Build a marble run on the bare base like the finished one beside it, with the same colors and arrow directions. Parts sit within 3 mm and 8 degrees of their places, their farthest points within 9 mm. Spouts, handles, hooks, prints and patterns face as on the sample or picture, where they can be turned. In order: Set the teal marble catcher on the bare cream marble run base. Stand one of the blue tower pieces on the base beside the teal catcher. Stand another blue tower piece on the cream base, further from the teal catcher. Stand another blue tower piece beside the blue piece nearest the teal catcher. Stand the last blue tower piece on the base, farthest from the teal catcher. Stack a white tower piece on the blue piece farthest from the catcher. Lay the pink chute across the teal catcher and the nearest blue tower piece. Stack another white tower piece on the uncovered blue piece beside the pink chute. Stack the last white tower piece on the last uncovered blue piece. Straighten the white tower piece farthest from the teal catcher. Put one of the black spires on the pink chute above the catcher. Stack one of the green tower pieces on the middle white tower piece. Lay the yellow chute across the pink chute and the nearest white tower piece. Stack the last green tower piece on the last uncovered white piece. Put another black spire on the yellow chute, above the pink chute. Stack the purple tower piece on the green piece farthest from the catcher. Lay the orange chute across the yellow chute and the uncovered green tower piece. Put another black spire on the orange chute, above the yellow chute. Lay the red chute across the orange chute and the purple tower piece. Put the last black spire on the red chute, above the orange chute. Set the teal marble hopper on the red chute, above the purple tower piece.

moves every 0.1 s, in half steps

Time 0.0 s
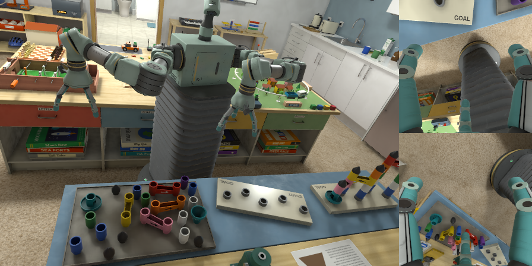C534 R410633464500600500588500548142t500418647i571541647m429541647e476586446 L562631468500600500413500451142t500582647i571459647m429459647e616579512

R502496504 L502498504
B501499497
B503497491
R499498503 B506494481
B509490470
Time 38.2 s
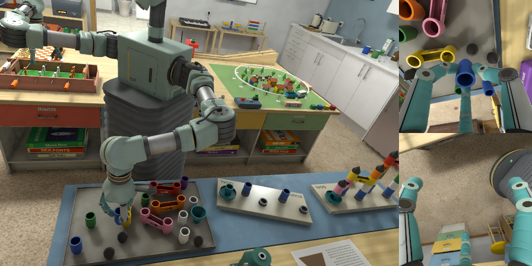C534 R324633567500600500586500449142t500418647i571541647m429541647e341586502 L473666375500600499547499412025t500520646i518489646m482490646e536593404

L658488559
L660496560e644500568
L658498561e638502579
L658498561
L656498562
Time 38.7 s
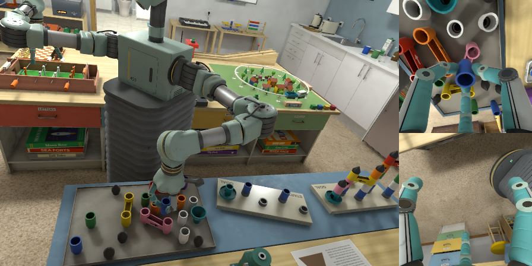C534 R324633567500600501586500449142t500418647i571541647m429541647e341586501 L507664387500600500547500412025t500520646i518489646m482490646e568593420

L658498561
L658498561
L658500561
L658500561
L656504562m527513483
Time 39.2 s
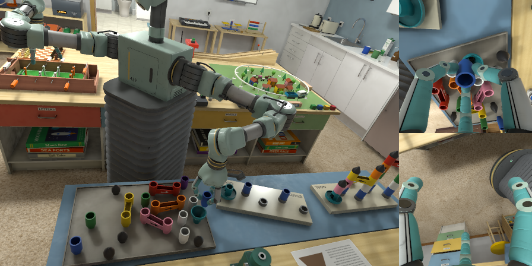C534 R324633567500600501586500449142t500418647i571541647m429541647e341586501 L540665400499600500547500412025t500520646i518489646m482490646e593600447

L656508562e560534640
L656512560
L656514560
L656516560
L653516559e518502610
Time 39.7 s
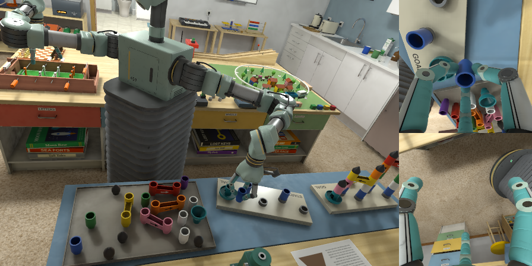C534 R324633567500600501586500449142t500418647i571541647m429541647e341586501 L574668413499600500547500412025t500520646i518490646m482490646e603605477

L638514555e510500587
L619514546e505502566
L591512536e502498545
L567510527e501498532
L538504516e500502515
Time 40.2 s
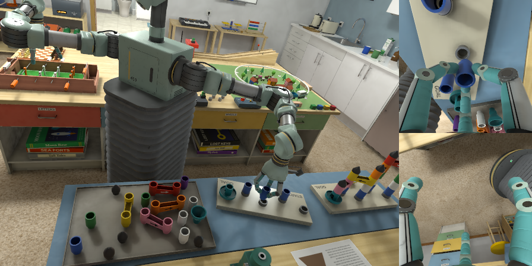C534 R324633567500600501586500449142t500418647i571541647m429541647e341587501 L598671422500600500547500412025t500520646i518490646m482490646e604605492

Le500502504
L503498503499498498500
hold
hold
L501498502500500500500
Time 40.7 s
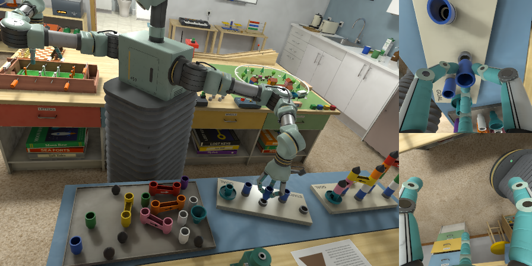C534 R324633567500600501586500449142t500418647i571541647m429541647e341587501 L600671423500600500548500412025t500520646i518490646m482490646e604605493

hold
hold
L499508503
L497516503
L497522503
L498518501
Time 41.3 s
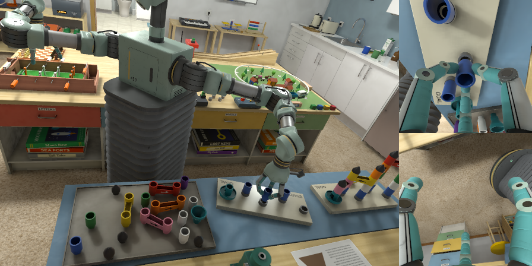C534 R324633567500600501586500449142t500418647i571541647m429541647e341587501 L600674423500600500548500412025t500520646i518490646m482490646e604606492

L501516502
L501516502
L501522502
L499530503
L499540503
